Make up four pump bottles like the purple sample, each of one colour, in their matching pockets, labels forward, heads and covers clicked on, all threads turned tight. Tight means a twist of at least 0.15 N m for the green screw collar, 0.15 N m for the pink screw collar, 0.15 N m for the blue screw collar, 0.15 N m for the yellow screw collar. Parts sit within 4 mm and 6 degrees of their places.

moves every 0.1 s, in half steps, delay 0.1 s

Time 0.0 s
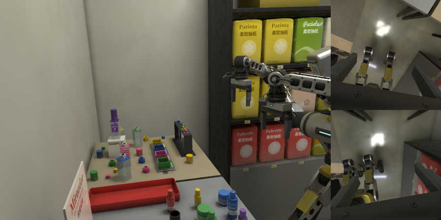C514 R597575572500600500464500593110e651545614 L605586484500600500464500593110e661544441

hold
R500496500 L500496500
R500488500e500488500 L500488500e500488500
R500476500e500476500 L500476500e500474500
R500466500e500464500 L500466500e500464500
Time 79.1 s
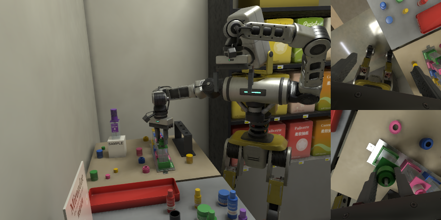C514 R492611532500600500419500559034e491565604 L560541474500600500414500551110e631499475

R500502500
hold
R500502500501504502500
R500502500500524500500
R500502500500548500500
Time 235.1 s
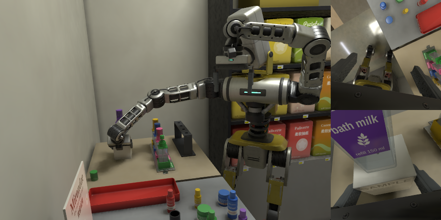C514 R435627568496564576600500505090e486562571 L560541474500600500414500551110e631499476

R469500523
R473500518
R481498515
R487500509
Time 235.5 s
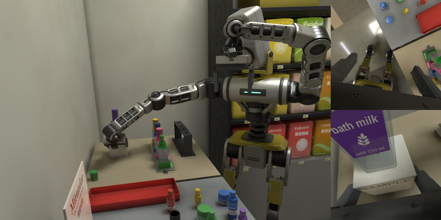C514 R429627572496564576600500505090e487564568 L560541474500600500414500551110e631499476

hold
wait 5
R501500497
hold
hold
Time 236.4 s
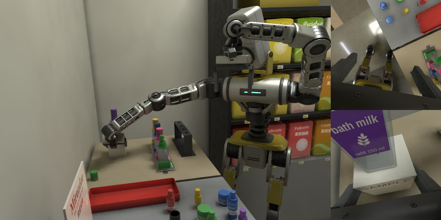C514 R428627573496564576600500506090e487565567 L560541474500600500414500551110e631499476

hold
R500496500500500500520
R500492496
R501480477
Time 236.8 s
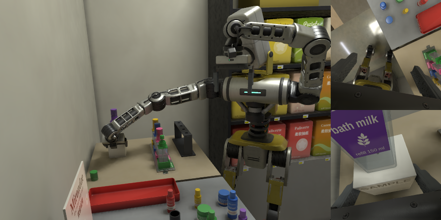C514 R428627573496564576600500506110e487565567 L560541474500600500414500551110e631499476

R502468456
R503458445
R507454440497502499500
R523470448480514501500
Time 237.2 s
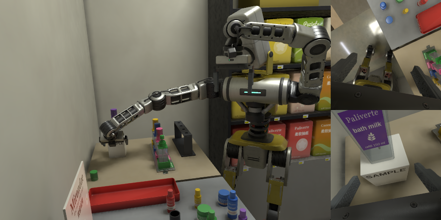C514 R428620565496564576600500506110e488563561 L560541474500600500414500551110e631499476

R541490457461526502500
R559504449450532503500
R572510434446534505500
R568510418446536510500
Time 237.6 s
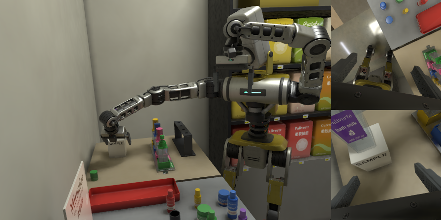C514 R437617553505581558599501489110e486557569 L560541475500600500414500551110e631499476

R549508407446538512500
R511506404446538517500
R472506406448536520500
R440506419449536524500e498498501
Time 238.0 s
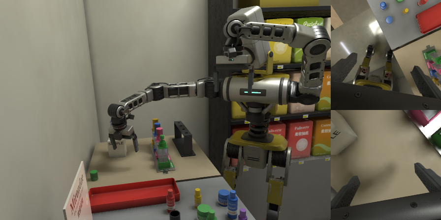C514 R446618534506598519593501462110e486556581 L560541474500600500414500551110e631499476

R419508434451536528500
R405514448453536531500
R402522458455536535500
R414534468459536539500
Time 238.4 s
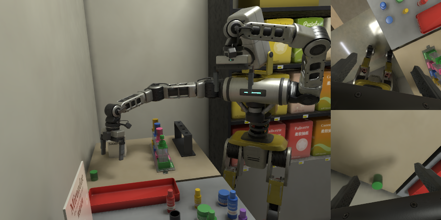C514 R430620518487598483579500439110e486557580 L560541474500600500414500551110e631499476

R437540479464534539500
R468526490477520525500
R490510498
hold
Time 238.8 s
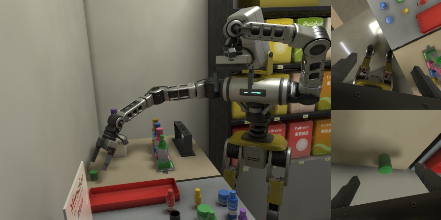C514 R417626513459584466563500422110e486561583 L560541474500600500414500551110e631499476

hold
hold
hold
R499500503
hold
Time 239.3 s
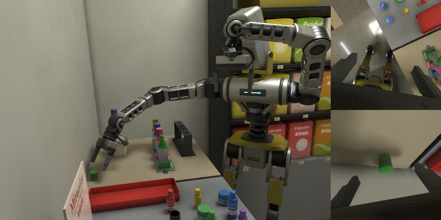C514 R416627513458584466563500422110e486561583 L560541474500600500414500551110e631499476

hold
hold
R493516495500500500460
R485532488500500500460
R479542482500500500460
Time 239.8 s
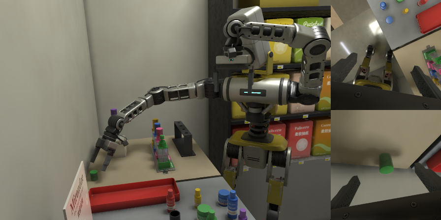C514 R416628513458584466563500422102e486562582 L560541475500600500414500551110e631499476

R477542482500500500485
R485530488
R493516495
hold
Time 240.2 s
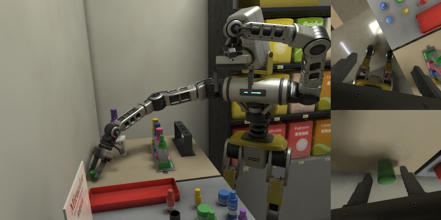C514 R412636509458584466563500422056e487567572 L560541474500600500414500551110e631499476

R500502500
hold
hold
R500500500500500500468
R500498500
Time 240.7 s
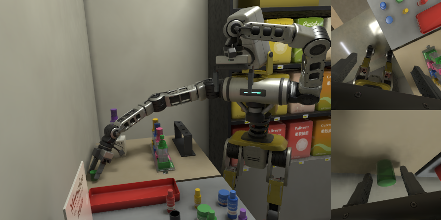C514 R411637509458584466563500422056e487568572 L560541474500600500414500551110e631499476

hold
hold
hold
R498498501
R503486501500496500500
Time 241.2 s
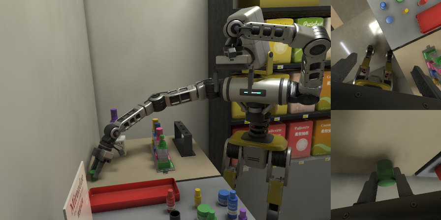C514 R411637509458584465563500422033e487568572 L560541474500600500414500551110e631499476

R510466502500490500500
R531450507500482500500
R557440514500474500500
R577438519500470500500
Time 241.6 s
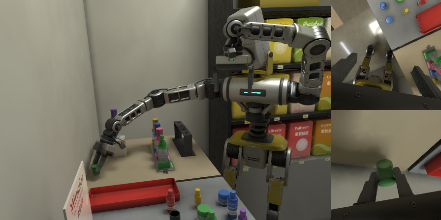C514 R416629510461584462571500429033e486564578 L560541474500600500414500551110e631499476

R587442520499468498500
R591446518499466498500
R590448517499466498500
R591450516500468500500
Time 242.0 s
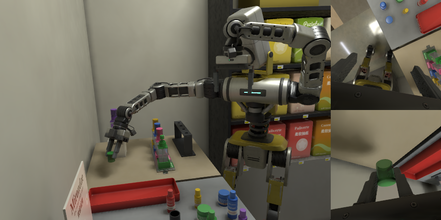C514 R435616515472584453586500448033e488557598 L560541474500600500414500551110e631500476

R593450515502468499500
R592450513501466497500
R592450513499466498500
R592450513499468498500
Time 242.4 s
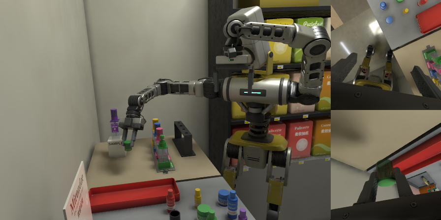C514 R455605518484584448596500471033e493554611 L560541474500600500414500551110e631500476

R592450513502468499500
R595452514502466499500
R595452514499466498500
R587462516499466498500
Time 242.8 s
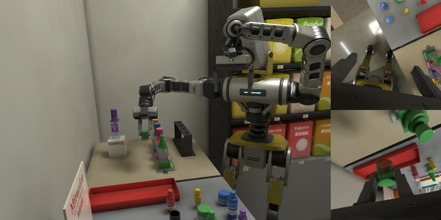C514 R475594521497584446600500495033e498553619 L560541474500600500414500551110e631499476

R572480517499468498500
R548494514501474497500
hold
R503500501
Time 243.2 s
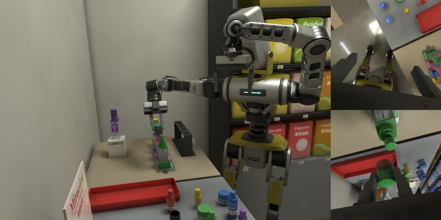C514 R489590525509584446599500515033e501552624 L560541475500600500414500551110e631499476

hold
hold
R509506513
R518512527
R519512528
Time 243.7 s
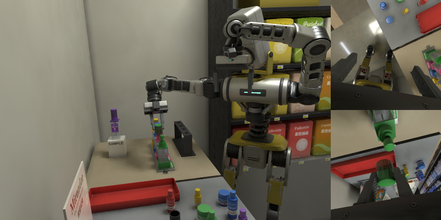C514 R489590526509584446599499516033e502552625 L560541474500600500414500551110e631499476

R514514522e517504520
R508528512505500502500e504508507
R504540503511500503500e493498490
R501542497513500503500e485494483
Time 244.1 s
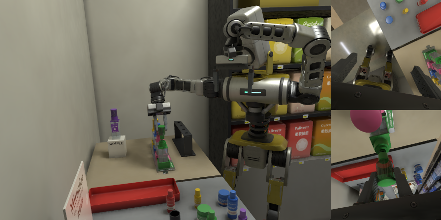C514 R492595531509585447599500516033e506553629 L560541475500600500414500551110e631499476

R501534497510500502500e486500487
R498520501
R500508504
R499504507
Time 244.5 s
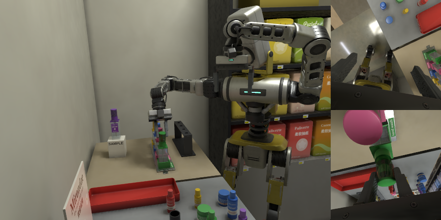C514 R493602530507588453599500516033e504552627 L560541474500600500414500551110e631499476

R499504507495500498500
R498504505489500497500
R499502503487500497500
R501504497490500498500
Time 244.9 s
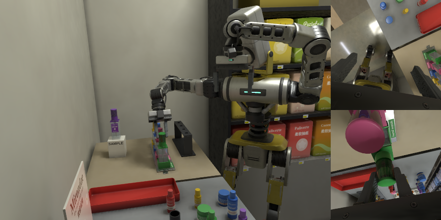C514 R492603532508586450599500515033e506552629 L560541474500600500414500551110e631499476

R500510496
R501516497
R500522500
hold
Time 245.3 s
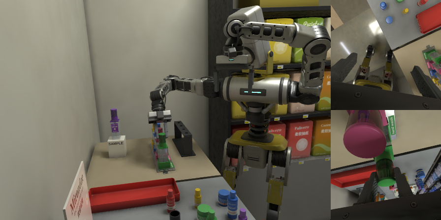C514 R492603531508583445599500515033e507552630 L561541475500600500414500551110e631499476

hold
R500512500
R500504500
hold
